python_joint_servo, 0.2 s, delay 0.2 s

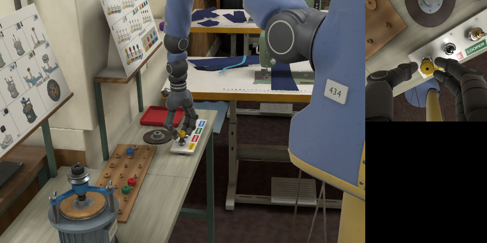R joints 8 126 -95 123 -4 2 -97, 48 -779 80, -1 0 -100, -100 -7 1, 33, tips 0 -28 177, 15 27 178, -15 27 178. Torso joints 746. Base. Camera 1063 538 936, -55 -71 -44, -78 63 -4
arm.servo_j([0.135, 2.192, -1.657, 2.147, -0.074, 0.032, -1.691])
arm.gripper.move(0.033)
arm.move_thumb(0.000, -0.028, 0.177)
arm.move_index(0.015, 0.027, 0.178)
arm.move_middle(-0.015, 0.027, 0.178)
torso.move(0.746)
base.move(0.000, 0.000, 0.000)

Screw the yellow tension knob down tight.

arm.servo_j([0.034, 2.188, -1.629, 2.150, 0.003, 0.028, -2.462])
arm.move_thumb(0.000, -0.029, 0.177)
